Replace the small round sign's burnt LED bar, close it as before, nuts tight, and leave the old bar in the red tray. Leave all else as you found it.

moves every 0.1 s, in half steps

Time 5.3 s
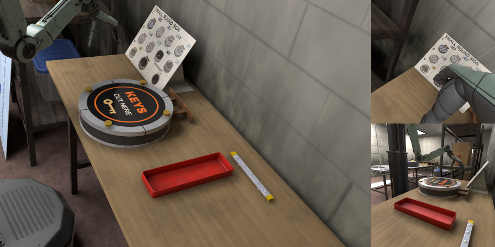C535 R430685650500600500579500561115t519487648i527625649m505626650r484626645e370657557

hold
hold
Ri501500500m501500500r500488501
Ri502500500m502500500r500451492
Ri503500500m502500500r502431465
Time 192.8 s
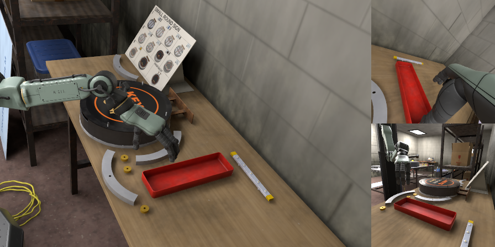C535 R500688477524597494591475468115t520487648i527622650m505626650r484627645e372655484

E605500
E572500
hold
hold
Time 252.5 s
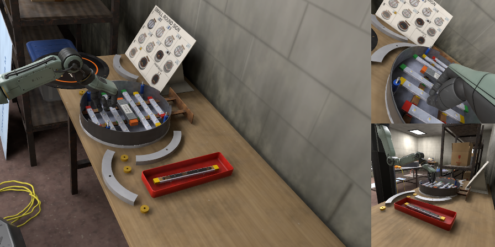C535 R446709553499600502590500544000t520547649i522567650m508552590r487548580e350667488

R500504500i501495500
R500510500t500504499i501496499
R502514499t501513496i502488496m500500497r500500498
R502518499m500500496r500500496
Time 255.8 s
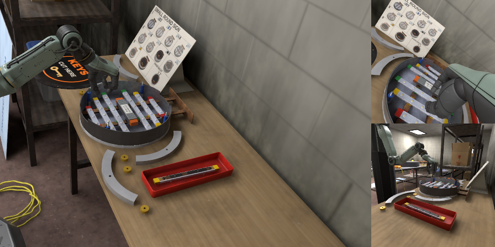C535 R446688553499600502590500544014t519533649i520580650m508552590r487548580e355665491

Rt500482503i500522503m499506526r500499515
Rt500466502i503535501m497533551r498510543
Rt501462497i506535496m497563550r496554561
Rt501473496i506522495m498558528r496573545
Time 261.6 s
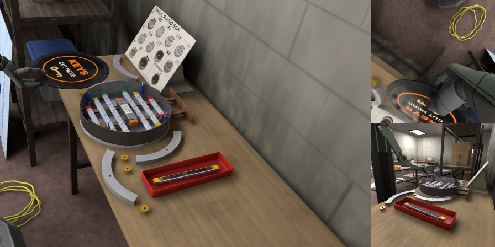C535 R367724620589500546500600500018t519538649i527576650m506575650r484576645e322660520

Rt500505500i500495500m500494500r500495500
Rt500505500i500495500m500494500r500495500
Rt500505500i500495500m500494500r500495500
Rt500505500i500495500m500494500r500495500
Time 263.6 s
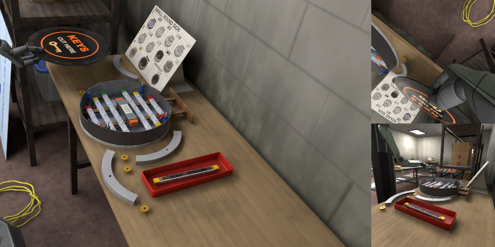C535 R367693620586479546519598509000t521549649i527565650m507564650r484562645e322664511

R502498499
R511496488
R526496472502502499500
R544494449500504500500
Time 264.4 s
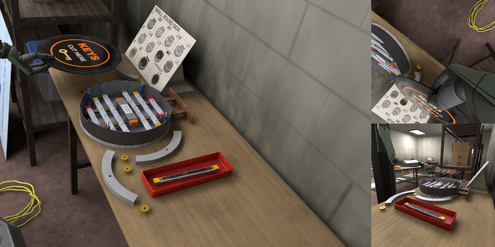C535 R382691604588482544518598506000t521549649i527565650m507564650r484562645e327669493

R568490425500506500500
R568490422499506498500
R568490422500508497500
R567490423500508497500
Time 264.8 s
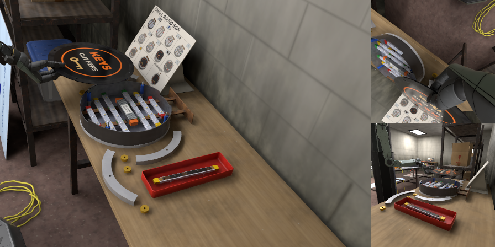C535 R399689585590485541516599503000t521549649i527565650m507564650r484562645e328670480

R567490423499506498500
R568490425500506500500
R570488424500506500500
R568490422497506500500
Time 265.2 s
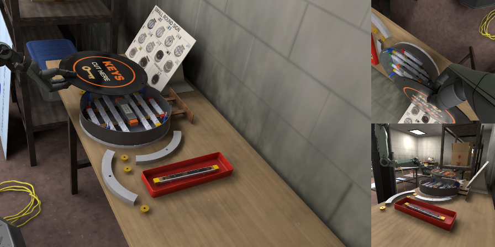C535 R415687568592487537514599500000t521549649i527565650m507564650r484562645e326671471

R567490423497506500500
R567490423500506500500
R568490425500506500500
R567492423499506498500
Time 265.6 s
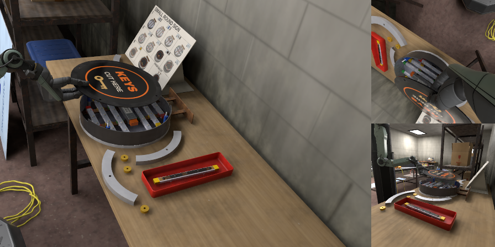C535 R430686551593490535512599497000t521549649i527565650m507564650r484562645e322670467

R560496431499506498500t506551468m499483491r501494497
R539514456
R518528481502504499500
R505522496
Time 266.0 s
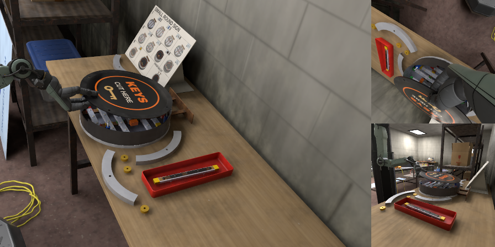C535 R439689540594491532511599495000t521549649i527565649m509564650r485562645e321670467

hold
hold
R499498498502500496500
hold
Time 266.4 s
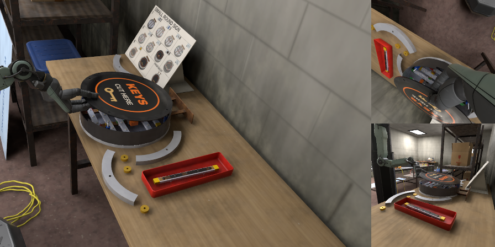C535 R439690540595491531511599495000t521549649i527565650m509564650r485562645e321670467

hold
R498506501m497482490
R500512503
R501516502
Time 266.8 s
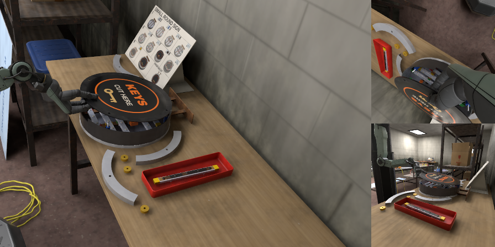C535 R439691540594491531511599495000t521549649i527565650m508564650r485562645e321670467

R500516500505500496500
R499518498
R499516498
R499510498
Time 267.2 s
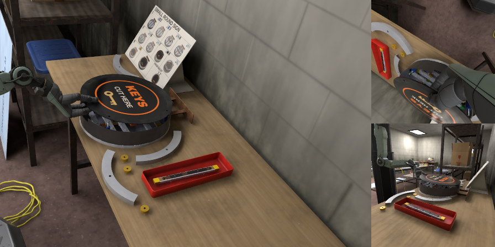C535 R439695540594489531512599496000t521549649i527565649m508564650r485562645e320670467

hold
hold
R500494500m498483491
R499488498
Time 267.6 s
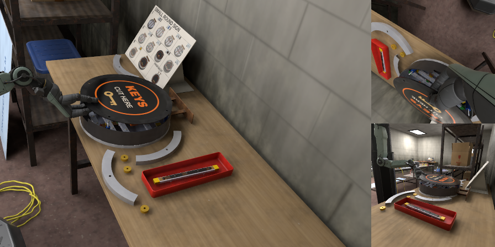C535 R439695540594490531512599496000t521549649i527564649m510564650r485562645e320670467

R502488496m497482490
R502496493500500497500m495480489
R501504494m498481490
R500510497i499470484m501485493
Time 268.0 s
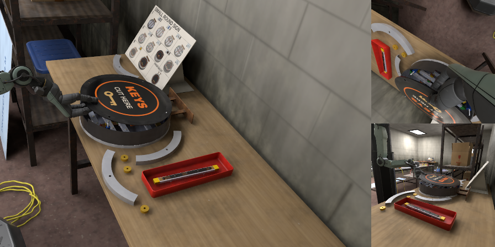C535 R439694539594490531512599495000t520549649i527565650m504564650r485562644e320670466

R500508500
Rm503488495r500496498
hold
hold
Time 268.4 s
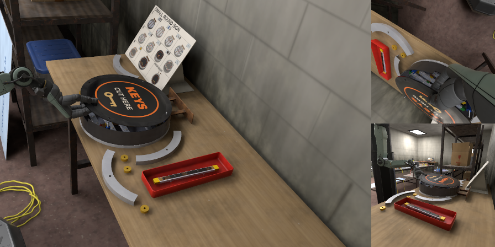C535 R439695540594490531512599495000t520549649i526565650m503563651r484561644e320670467

R499500498500500503500t504541478i499477488m502490495r501497499
R497496497499500506500t501515495i500492497m501496499r500499500
R499492498499500506500t500499500i499500500m499500500r500500499
R499490498499500506500i499501500m499500500r500500499
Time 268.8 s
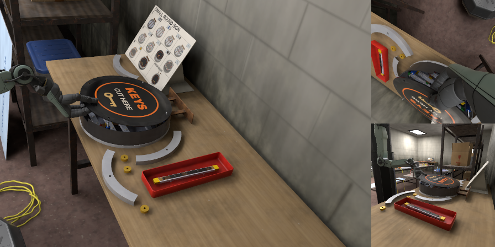C535 R439695539595495532507600494000t520548649i528565650m503564651r484562645e321670467

R499490498501500507500i499501500m500501500r500501500
R499490498501500507500t500501499i499501499m501501499r500501500
R500490500501500507500t500498500i499503500m500502499r500502500
R500492500499500508500t500494500i500507500m500507499r500507500
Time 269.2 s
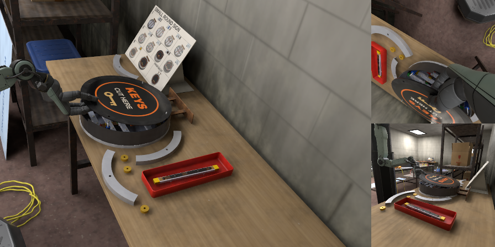C535 R439694539595501532501600494003t520546649i526568650m503567651r484565645e322670468

R500492500499500508500t500491500i501511500m500511498r500509499
R500490500499500508500t500490500i501511500m503513498r501510499
R500492500499500508500t500490500i501513500m503514498r501513499
R500492500499502508500t500489500i501512500m503511500r501516499
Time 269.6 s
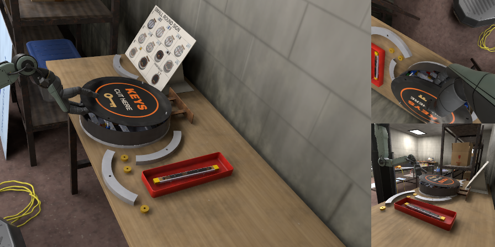C535 R439692539595508532494600493030t520534649i527583650m505583649r484581645e323671470

R500492500499502508500t500489500i500513500m500507501r501518499
R500492500499500508500t500489500i500513499m500506501r500517499
R502494499499500508500t500489500i500512499m499508500r499508501
R502494499499500508500t500489500i500507500m500510500r499503501
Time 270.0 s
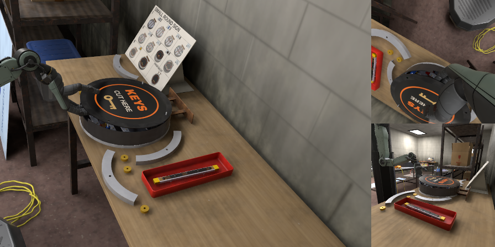C535 R439691539594514531488599492059t520521649i527601649m505597650r485601644e325671472

R500494500499500508500t500489500i500505501m500511499r499502501
R502492499499500508500t500491500i500504501m500509499r500504501
R503494500499500508500m500504500
R503494500499500508500m500498501
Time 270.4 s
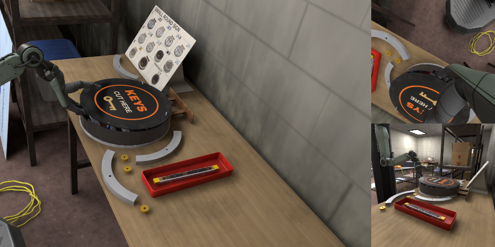C535 R439690539593520531482598491080t520509649i527607650m505609649r484606646e328671474

R503496500499500508500m500496501
R503494500499500508500i500499500
R503494500498500510500m500498500r500499500
R503496500498502510500i499498500
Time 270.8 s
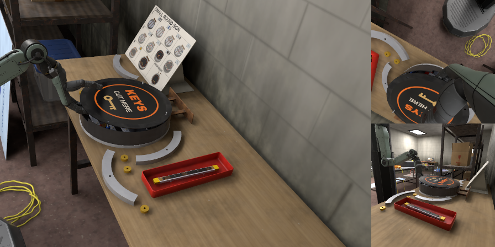C535 R440689539591527531475596490079t520508649i527608650m505605650r484606646e331671477

R504496499499502508500
R503496500499500508500
R503496500499500508500i500498500
R503496500498500507500
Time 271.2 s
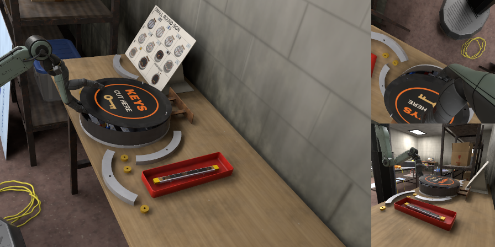C535 R441689539590533530469595490078t520508649i527607650m505604650r484605646e334670479

hold
R500500500500500503500
Ri501498500
hold
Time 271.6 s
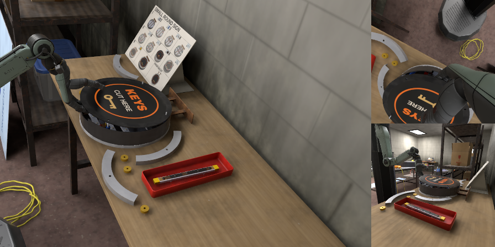C535 R441689539589535530467594489078t520508649i527606650m505604650r484605646e335670480

hold
Ri500499500
R496500498498500501500
R492506496
R491510495
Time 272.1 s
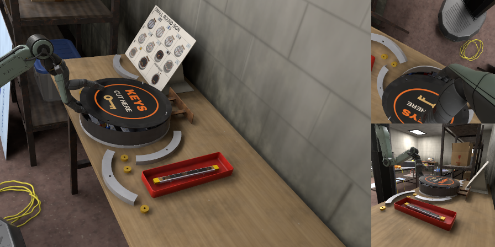C535 R440690539589535530467594489078t520508649i528606650m505604650r484605646e335670480

R491512495i499500501
R488512494
R487512493i500499500
R484508493
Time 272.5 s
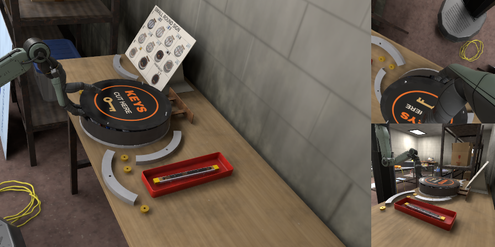C535 R437693537589535530467594489078t520508649i527606650m505604650r484605646e332670478

R483508491
R480508491
R478508489i500501500
R478508489m500500499
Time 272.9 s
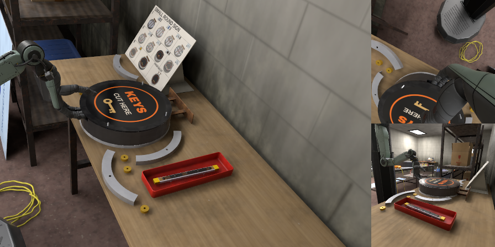C535 R433695535589535530467594488078t520508649i527606650m505605650r484606646e328671474

R479506486
R475506484i500499500
R460502478i500498500m500499500
R450502473
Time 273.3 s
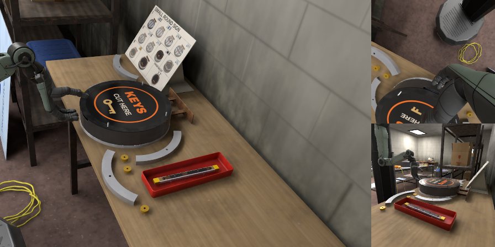C535 R425696531589535530466594488077t520508649i527605650m505604649r484605646e322670470

R467500481
hold
hold
hold
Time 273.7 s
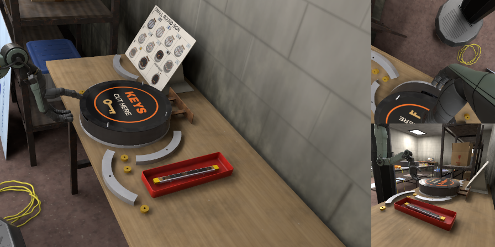C535 R423696530589535530467594488077t520508649i527604650m505604650r484605646e319670466

hold
hold
R497500500
hold
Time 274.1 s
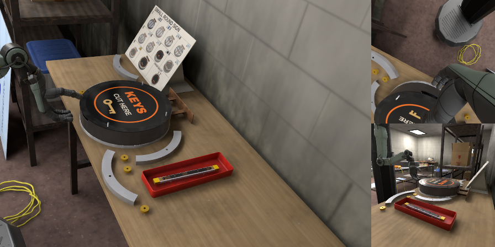C535 R423696529589535530467594488077t520508649i527604650m505604650r484605646e319670466

hold
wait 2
Rt500499500i500501500m500499500
Rt500495501i498506501m500487497r500492499
Rt500488500i495513500m501460477r500467488
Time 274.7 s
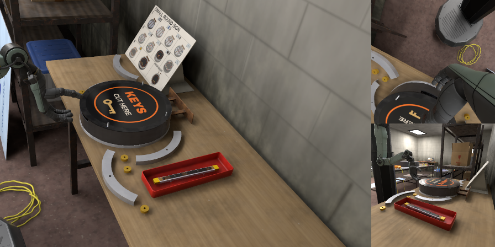C535 R423696530589535530467594488078t520506649i527607650m505600649r484603645e319670466

Rt500483499i494517499m502454455r502447460
Rt500485498i495513498m502469452r503457442
Rr502482452
Rm501497489r500499480
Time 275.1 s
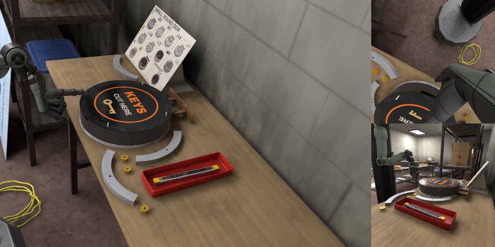C535 R423696530589535530467594488082t519487648i520624649m507553595r486548584e319670466

Rm501499493r500500493
Rm500500495
R502502493503506500500t500503501i499496501
R508502481508514504500t500506501i499493501r500500499
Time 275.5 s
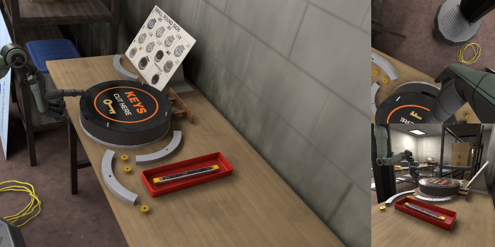C535 R423696528589535527466594491078t520489648i520619650m508552590r486548580e319670466

R516504459515526509500t500509501i500491500
R526506436524542511500t500510500i500493499
R533508420531554513500t500510500
R534510411535560515500t500510500i500495499
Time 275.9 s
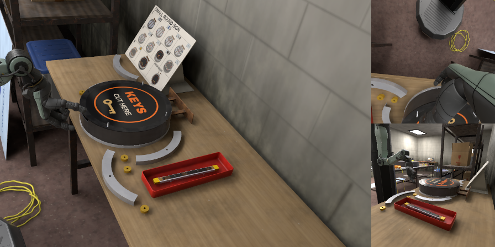C535 R429698513591541504459589523060t520502649i519609650m508552590r486548580e317670468

R532508405537564517500t500510500i500492500
R528506403538566516500t500510496i500490495
R524506402538566513500t500511489i500490489
R516504402538566513500t501510484i501491485
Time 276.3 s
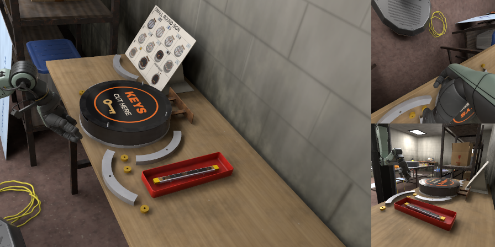C535 R434700493582552479469574560040t520515644i520597644m508552590r486548580e319670472

R511502402540566512500i502492486
R506500403540566509500t502504491i502496492
R502498403539566507500t502505495i500501501
R498494404541566506500t501511495i500496502m500500498r500500498
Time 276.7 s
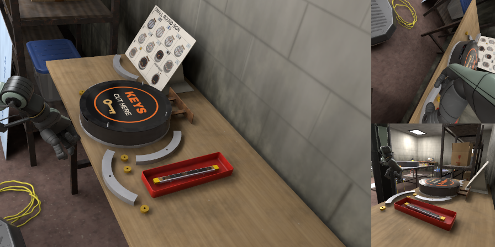C535 R434700467559570460508544589028t522524629i522591633m508553590r486548580e321671474

R493492405542564505500t499499499i500499498m501500500r500501500
R489488403542564505500t499498502i500499499
R485486404541564503500t501508498i502490494m500500498r500500498
R482484407541562500500t501500500i500500499m499500500r500499500
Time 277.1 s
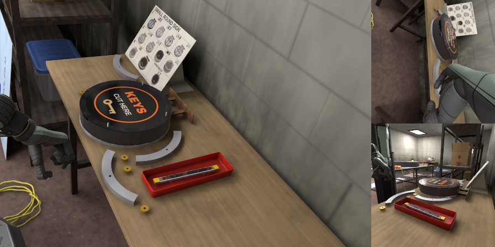C535 R431698446537585463551514585018t522530628i523582629m508553588r486549578e324671475

R477482411542560497500t500497500
R473478412542558497500
R467474411542558497500
R462472410542556495500
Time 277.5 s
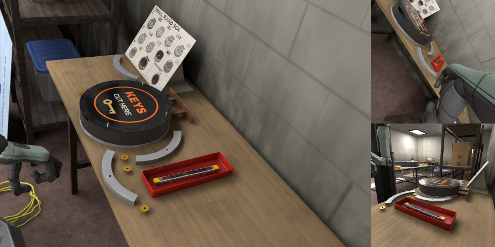C535 R424693427527594480583488555026t522525629i522588630m507552589r486548579e327671474

R458470413542556492500
R455470415539554492500
R457472424535548492500
R468478444526536494500
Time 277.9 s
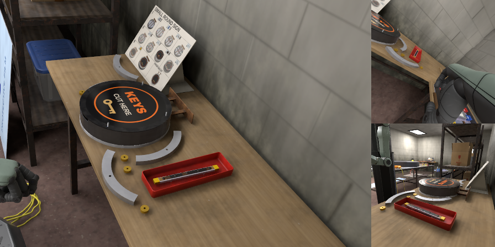C535 R415688412529596497594472518027t522525629i522588630m507552589r486548579e328671472

R482486465516524497500
R493494485507510499500
hold
R500502503498500501500
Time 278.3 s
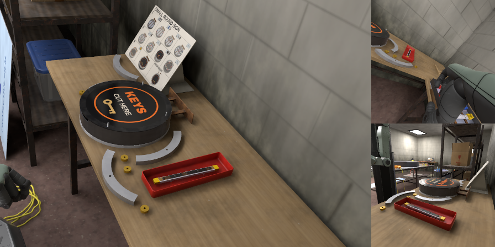C535 R413686407530595502595470506027t522525629i522588630m507552589r486548579e329671470

hold
B501500501
B504500508
B511500519
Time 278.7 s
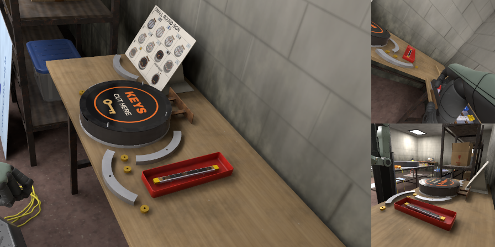C535 R415686409530595502595470507027t522525629i522588630m507552589r486548579e329671471

R503500500 B518500531
B524501541
R507502503 B528501549
B531502555
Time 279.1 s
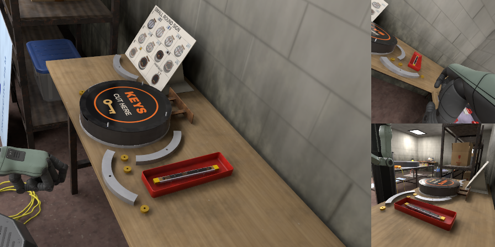C535 R434686426529595506593470520027t522525629i522588630m507552589r486548579e339671475

R499500503 B533502558
B535502559
B534502557
B532502556
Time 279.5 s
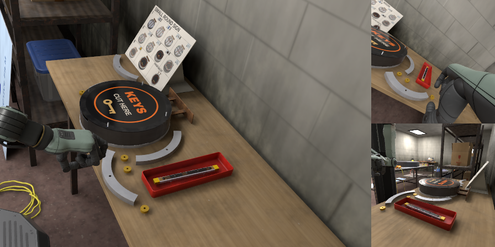C535 R455686452528596511588470537027t522525629i522588630m507552589r486548579e353671483

B528501549
R497498499 B524501540
B518501532
B512501521
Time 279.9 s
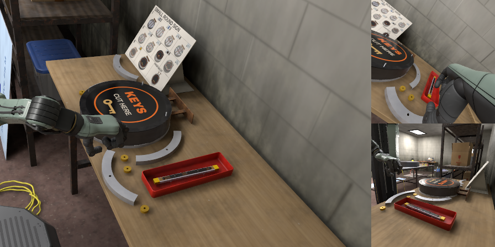C535 R466686470526596514583471547027t522525629i522588630m507552589r486548579e362671490

B505500509
R497498497
hold
hold
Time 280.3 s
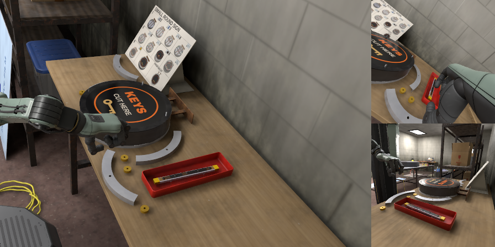C535 R466686471526595514583470547027t522525629i522588630m507552589r486548579e363671491

hold
hold
hold
hold
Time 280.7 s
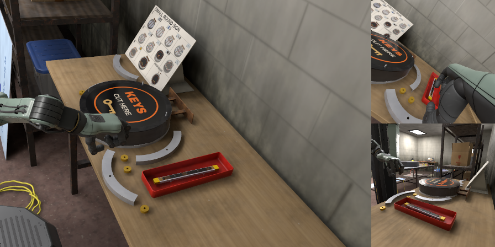C535 R466686471526595514583470547027t522525629i522588630m507552589r486548579e363671491

E499500
E484500
E457500
E423500
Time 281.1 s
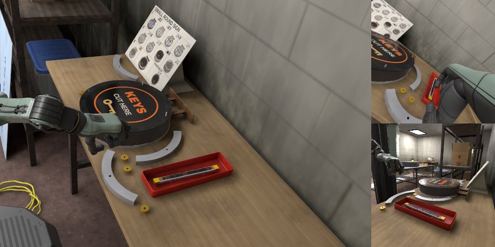C535 R466686471526595514583470547027t522525629i522588630m507552589r486548579e363671491

E395500
E380500
E383500
E403500
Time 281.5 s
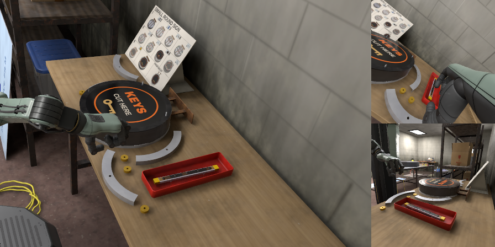C535 R466686471526595514583470547027t522525629i522588630m507552589r486548579e363671491

E437500
hold
hold
hold
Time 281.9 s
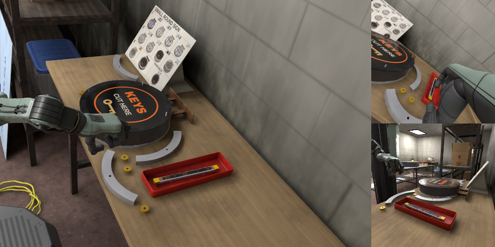C535 R466686471526595514583470547027t522525629i522588630m507552589r486548579e363671491

hold
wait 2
R500514500
R500532500
R500558500
